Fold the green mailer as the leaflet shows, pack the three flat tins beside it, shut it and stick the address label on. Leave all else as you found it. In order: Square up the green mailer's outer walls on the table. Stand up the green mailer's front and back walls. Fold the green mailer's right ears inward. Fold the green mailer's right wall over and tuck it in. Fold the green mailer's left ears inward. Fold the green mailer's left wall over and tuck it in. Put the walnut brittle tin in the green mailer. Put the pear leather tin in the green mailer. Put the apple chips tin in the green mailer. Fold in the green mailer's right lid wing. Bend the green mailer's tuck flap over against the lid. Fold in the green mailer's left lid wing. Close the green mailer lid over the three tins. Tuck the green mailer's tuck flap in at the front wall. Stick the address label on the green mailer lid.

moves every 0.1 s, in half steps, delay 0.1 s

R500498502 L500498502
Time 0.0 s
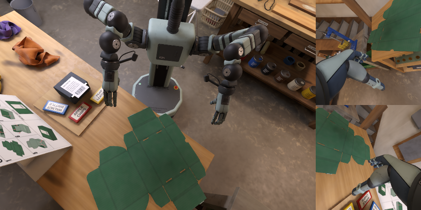C563 R471646332500600500496500400081t513490603i518589604m503590605r489590602e444609416 L578660323500600500505500600081t513510603i518411604m503411605r489410602e621613401

R500496502 L500496502
R500490502e500492498 L500490502e498492498
R502480502e500480498 L500480502e500480498
R502470502e500470498 L500470502e500470498
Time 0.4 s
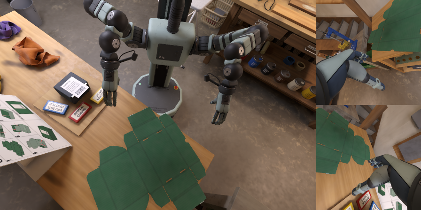C563 R470644332500600500496500400081t513490603i518589604m503590605r489590602e444609416 L578658323500600500505500600081t513510603i518411604m503411605r489410602e621612401

R500462504e500464498 L502462502e500464498
R500452504e502458498 L502454502e498458498
R500446502e506454498 L500446502e496454500
R500448502e506454496 L500448504e496454500
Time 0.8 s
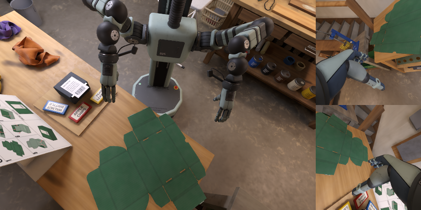C563 R471634332500600500496500400081t513490603i518589604m503590605r489590602e445598416 L578648323500600500505500600081t513510603i518411604m503411605r489410602e621602401

R500452502e504456496 L500452504e496456498
R502454502e502458496 L500454502e498458498
R502456502e502458498 L500456502e498458498
R500460502e500458498 L500460502e498460496
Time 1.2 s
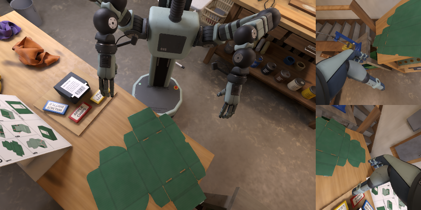C563 R471625332500600500496500400081t513490603i518589604m503590605r489590602e445591416 L578639323500600500505500600081t513510603i518411604m503411605r489410602e620595401

R500458502e500458498 L500458502e498458498
R500454502e502458496 L500454502e498458498
R500456502e502458496 L500456502e498458498
R502460502e500460498 L502460502e500460496
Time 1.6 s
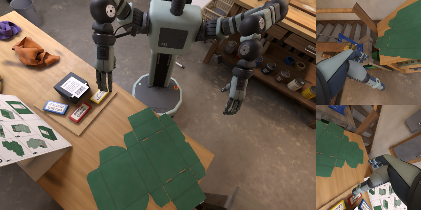C563 R470616332500600500496500400081t513490603i518589604m503590605r489590602e445582416 L578630323500600500505500600081t513510603i518411604m503411605r489410602e620586401

R502458502e500458498 L502458502e500458498
R500454504e502458498 L500454502e498458498
R500456504e500458498 L500456504e498458498
R500458504e500458496 L500458504e500458496
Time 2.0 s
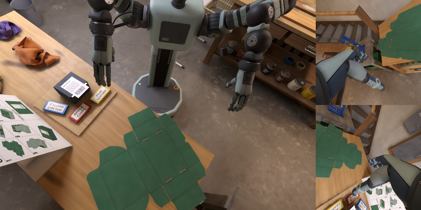C563 R471607332500600500496500400081t513490603i518589604m503590605r489590602e445573416 L578621323500600500505500600081t513510603i518411604m503411605r489410602e620577401

R500458502e500458496 L500458502e500458496
R500454502e502456496 L500454502e498456498
R500454502e502456496 L500454502e498456498
R502454502e502456496 L500454502e498456498
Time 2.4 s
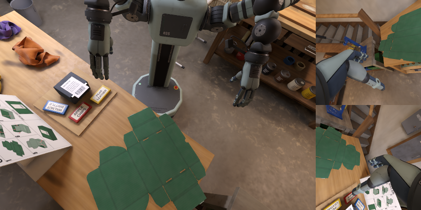C563 R470598332500600501496501400081t513490603i518589604m503590605r489590602e445564416 L578612323500600500505500600081t513510603i518411604m503411605r489410602e620568401

R502456502e502456496 L502456502e498458498
R500456502e502458496 L502456502e498460498
R500458504e500460498 L500458504e498460498
R502462504e498462498 L500464504e500462496
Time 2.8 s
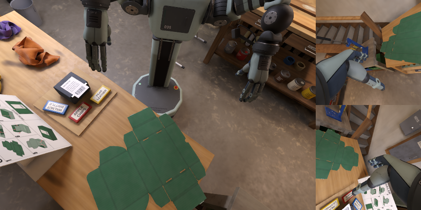C563 R471588332500600500496500400081t513490603i518589604m503590605r489590602e445553416 L578602323500600500505500600081t513510603i518411604m503411605r489410602e620556401

R500472502e494464496 L500472502e504464494
R500482502e496476496 L500480502e502476494
R500492502
hold
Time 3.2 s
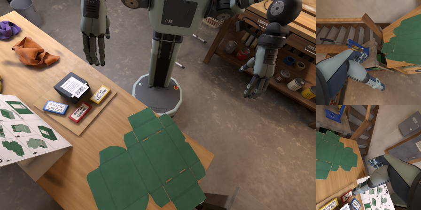C563 R471584332500600500496500400081t513490603i518589604m503590605r489590602e444547416 L578598323500600500505500600081t513510603i518411604m503411605r489410602e621551401

hold
hold
hold
B501502498
B503508491
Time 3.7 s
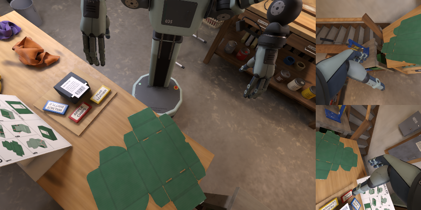C563 R471584332500600500496500400081t513490603i518589604m503590605r489590602e444548416 L578598323500600500505500600081t513510603i518411604m503411605r489410602e621551401

B508518480
R506498500 B513528468
B518537457
B521545448
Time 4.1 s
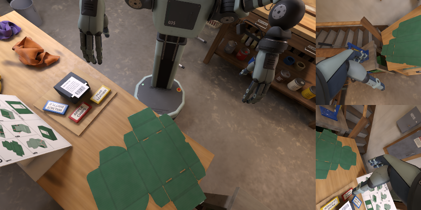C563 R470584333500600500487500401081t513490603i518589604m503590605r489590602e452547418 L576598315500600500513500599081t513510603i518411604m503411605r489410602e626551387

B525551440
B527556435
B530559430
B531561428
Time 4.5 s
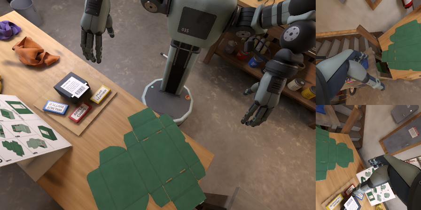C563 R471584334500600500472500404081t513490603i518589604m503590605r489590602e463547421 L572598299500600500529500596081t513510603i518411604m503411605r489410602e632551367

B531561428
B529560430
L502498502 B527556434
B526552439
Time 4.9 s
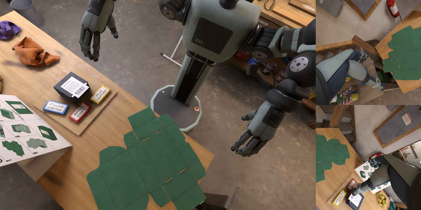C563 R471584335500600501452501412081t513490603i518589604m503590605r489590602e482548422 L563598279500600500549500587081t513510603i518411604m503411605r489410602e636551333

B523546446
B518538456
B513529466
B509519477
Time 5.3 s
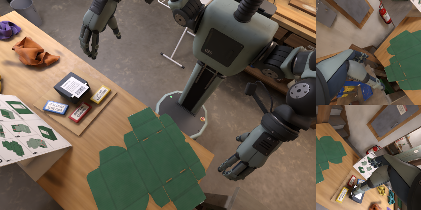C563 R471584335500600501440501420081t513490603i518589604m503590605r489590602e496548420 L554598266500600500561500579081t513510603i518411604m503411605r489410602e634551308

B504510488
hold
hold
hold
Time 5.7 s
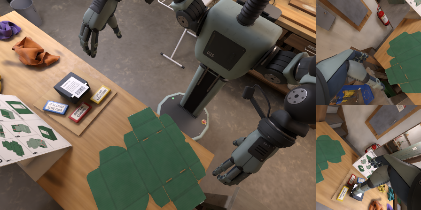C563 R471584337500600500437500422081t513490603i518589604m503590605r489590602e500548419 L552597265500600500564500577081t513510603i518411604m503411605r489410602e632551301

hold
hold
hold
hold
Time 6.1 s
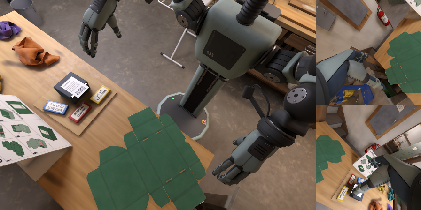C563 R471584336500600500437501422081t513490603i518589604m503590605r489590602e500547419 L551598265500600500564500577081t513510603i518411604m503411605r489410602e632551301

hold
hold
hold
R514528493500494500500 L496536496500512502500
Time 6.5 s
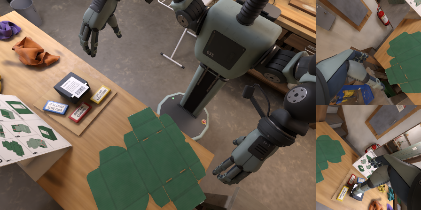C563 R471584337500600500437500422081t513490603i518589604m503590605r489590602e500547419 L552598265500600500564500577081t513510603i518411604m503411605r489410602e632551301

R527560483498488502500 L492572492500524502500
R533582474498486502500 L491598488498530504500
R537588472496484502500 L487606487498534506500
R539592474496482500500 L487612489498536506500
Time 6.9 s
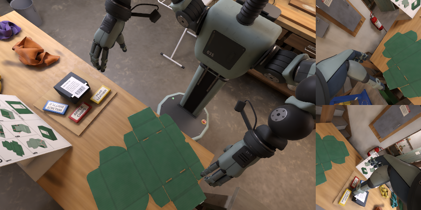C563 R476597332499600499444499417081t513490603i518589604m503590605r489590602e496551420 L549613263498600499576502565081t513510603i518411604m503410605r489410602e635557295

R541592474496482500500 L489612489498536504500
R539594474496482500500 L487610489498536504500e502568458
R539594474496482502500 L487610489500536506500
R539594474496482502500e472536467 L487610487500534506500
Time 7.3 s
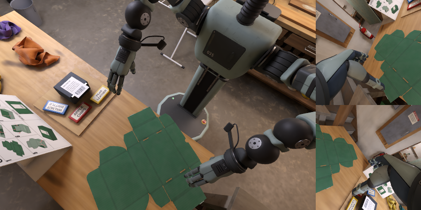C563 R485617326499600496455497411081t513490603i518589604m503590605r489590602e489557418 L546637260495600499590505543081t513510603i518411604m503410605r489410602e637570286

R539592474498482502500e474538461 L489608487498534506500
R539594474496482502500 L487610487498536504500
R539592476496482502500 L487610487498536504500
R539592476496482500500 L487610489498536506500
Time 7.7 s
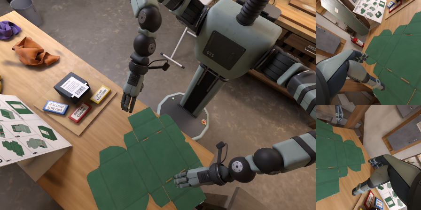C563 R494639320498600494469494405081t513490603i518589604m503590605r489590602e483566408 L542664256491600500599509515081t513510603i518411604m503410605r489410602e632587279

R539594474496482500500 L487606489498534506500
R539594474496482502500 L489594489498532504500
R539594474496482502500 L490578492498526504500
R537592476498482502500e489566445 L494544498498514504500
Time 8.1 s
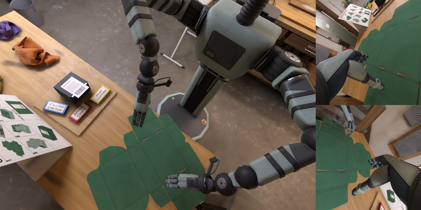C563 R502659313499600491482491402081t513490603i518589604m503590605r489590602e481576396 L539684254488599501599512492081t513510603i518411604m503410605r489410602e623600277

R539592476496482502500 L500514502
R541592476496482500500 L502498502500500500500
R539590476496482500500
R533580478496484502500
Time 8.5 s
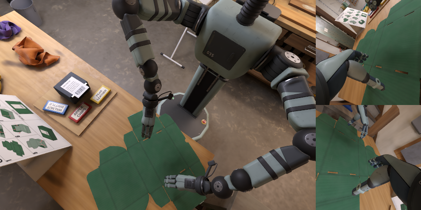C563 R509677308500599490493490401081t513490603i518589604m503590605r489590602e480587388 L539686254488599501599512490081t513510603i518411604m503410605r489410602e622602276

R525564481496488502500
R514536491498494500500
R506512500 L502496504
R502498504
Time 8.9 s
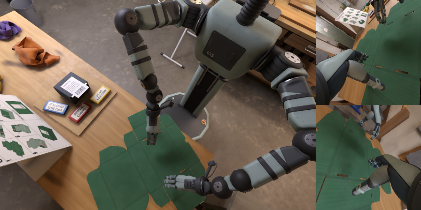C563 R514688305500599488500488401081t513490603i518589604m503590605r489590602e482597380 L539686254488599501599512490081t513510603i518411604m503410605r489410602e622602276

hold
hold
hold
hold
hold
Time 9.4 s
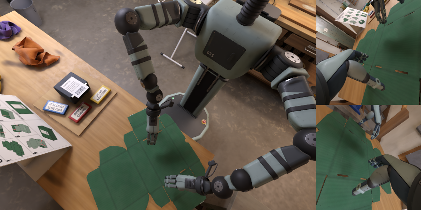C563 R514688305500599488500488401081t513490603i518589604m503590605r489590602e482597380 L539686254488599501599512490081t513510603i518411604m503410605r489410602e622601276

R500496504
hold
hold
hold
R502520504 L498518506
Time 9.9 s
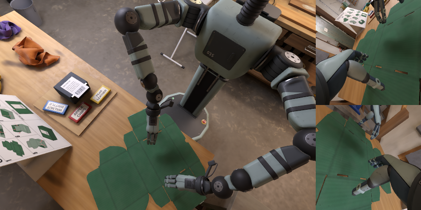C563 R514688305500599488500488401081t513490603i518589604m503590605r489590602e481597380 L539686254488599501599512490081t513510603i518411604m503410605r489410602e622601276

R504538504 L496538508
R502540504500498500500e500538492 L496540506
R500530502 L496530504
R500522504 L500522504
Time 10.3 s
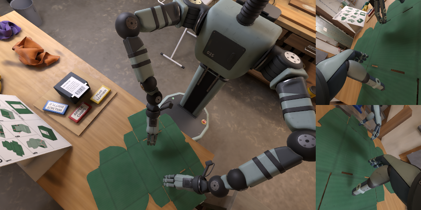C563 R514694305500599488501488401081t513490603i518589604m503590605r489590602e481603379 L538693254488599501599512490081t513510603i518411604m503410605r489410602e619606277

R502518504 L502518504
R502512502 L502510502
hold
R500510506
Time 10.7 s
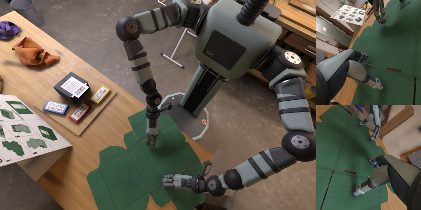C563 R514697305500599488501488401081t511488603i518589604m503590605r489590602e482604378 L538696255488599501599512490081t513510603i518411604m503410605r489410602e618608277

Rt502502501
L500502502
L500504502e500514500
Rt502502501 L500506502
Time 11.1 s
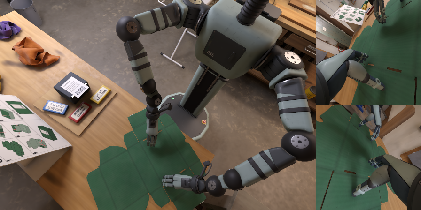C563 R514697305500599489501489401081t512488603i518589604m503590605r489590602e482604378 L538696255488599501599512490081t513511603i518411604m503410605r489410602e618609277

Rt502502501 L502506502
hold
Rt503503501
Lt500498501
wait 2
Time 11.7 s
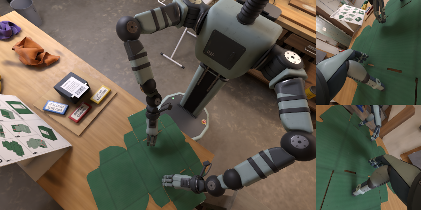C563 R514697305500599489501489401081t512489603i518589604m503590605r489590602e482604378 L538696255488599501599512490081t513512603i518411604m503410605r489410602e618609277

L502508502
R498510508498498500500 L504508506500498502500
R493510512498496500500 L505508514500494502500t499497501
R485510519498490500500t502503501 L507508526502490502500
R479512527498484500500 L508508538502486500500t503496502
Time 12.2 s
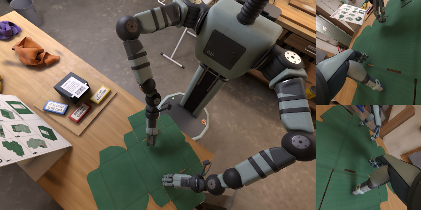C563 R514696306500599489502489401081t515490603i518589604m503590605r489590602e482604379 L538696255488599500599512492081t510512603i518411604m503410605r489410602e619609277

R468512534498480500500t497501500 L507508550502480500500t507497502
R462512538498476500500t495500500 L507508560500476502500t510497502
R458512538498474500500t494499500 L507508566500474502500t511496502
R458512538498474502500t493499499 L507508568502474502500t511496502
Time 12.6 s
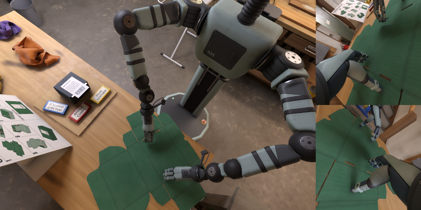C563 R509696311502599489515489402081t518492604i518589604m503590605r489590602e479602385 L539697264488599499599512505081t507511602i518411604m503410605r489410602e623607276

R462512536498474500500t494499499e484508537 L507508568502474502500t510496502
R462512534498474500500t493498499 L507510566502474502500t510496502
R466510530498478500500 L505510560500478500500
R471510527498482500500t494498499 L503510552500482502500
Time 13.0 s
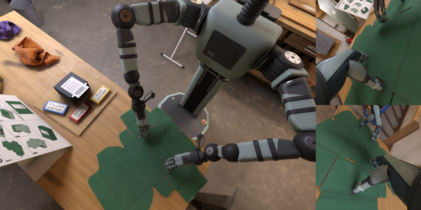C563 R502697317504599489533488406081t515491604i518589604m503590605r489590602e476601392 L540696276489599497597512523081t511510603i518411604m503410605r489410602e625607276

R479510521498486500500t494497499 L502510540500488502500t509497501
R485510515 L503510526502492502500
R490512509500496500500t495497498 L503510516t508498501
R494510508 L503510510500496502500
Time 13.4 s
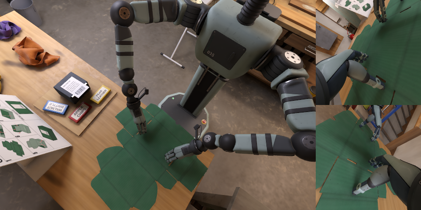C563 R498697320505599489542488410081t512490603i518589604m503590605r489590602e475600394 L541696284489599496594512532081t514510604i518411604m503410605r489410602e624607276

hold
Lt505499500
Rt496498499 Lt504499500
hold
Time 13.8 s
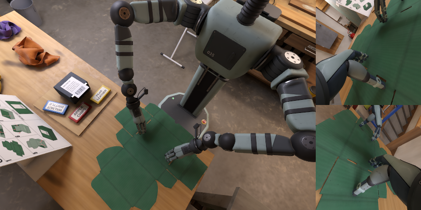C563 R498697320504599490542489410081t511490603i518589604m503590605r489590602e475600394 L541696284489599496594512533081t515510604i518411604m503410605r489410602e623607276

L502510506t504499500
R490508509498496498500t497498499 L501510512500498502500
R485510513498494498500 L499510522500494502500
R477510519498490500500t498498499 L496510534500490502500t504499501
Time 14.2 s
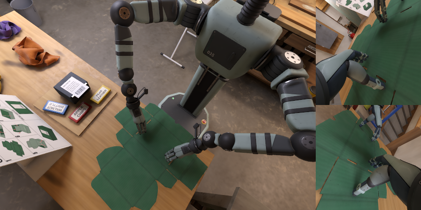C563 R498697320505599490543489411081t511489603i518589604m503590605r489590602e475600394 L540696285489599496594512533081t514510603i518411604m503410605r489410602e623607276

R473510523500488500500 L494510540500488502500e484522501
R473510521500488500500 L496510536498488502500
R481510515498490498500t496496498 L497508528498490502500
R487512511 Lt503498500
